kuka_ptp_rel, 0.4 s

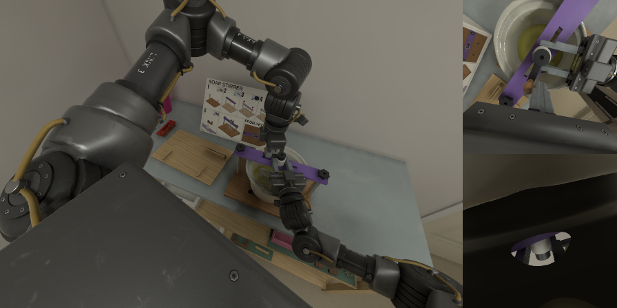R joints 49 8 -107 98 56 -37 -145, 526 128 212, 79 61 -5, -61 79 0, 37. L joints 109 23 -113 110 -70 11 123, 490 167 260, 0 0 -100, -80 -61 0, 0. Torso joints 879. Base. Head 37 51. Camera 111 46 719, 51 38 -78, 60 -80 0

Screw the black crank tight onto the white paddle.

R: PTP_REL {A1 -0.01, A2 0.04, A3 -0.02, A4 0.15, A5 0.12, A6 -0.01, A7 -0.15}
R: GRIP(27.0)
L: PTP_REL {A1 -1.33, A2 -5.08, A3 -2.38, A4 -18.69, A5 0.26, A6 5.18, A7 -6.34}
